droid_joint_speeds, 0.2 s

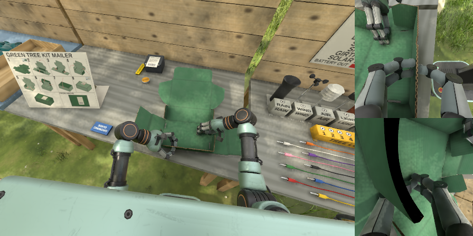R joints 11 -1 90 45 -96 -83, 479 -65 15, 2 71 -70, -1 70 71, 0, tips 0 -1 143, 12 4 147, -12 3 147. L joints -13 -5 121 44 -98 5, 362 46 57, 10 -75 -66, -99 0 -15, 0, tips 0 10 128, 12 -5 129, -12 -7 130. Torso joints 711. Base. Head 7 56. Camera 120 9 661, 55 7 -83, 12 -99 0

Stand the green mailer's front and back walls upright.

[-0.08, 0.26, 0.36, 0.31, -0.09, 0.24, 1.00, 0.000, -0.012, 0.011, 0.000, 0.019, 0.006, 0.000, 0.013, 0.007, 0.37, 0.02, -0.27, 0.05, -0.37, 0.46, 1.00, 0.000, 0.000, 0.000, 0.000, 0.000, 0.000, 0.000, 0.000, 0.000, 0.001, 0.000, 0.000, 0.00, 0.00, 0.00]
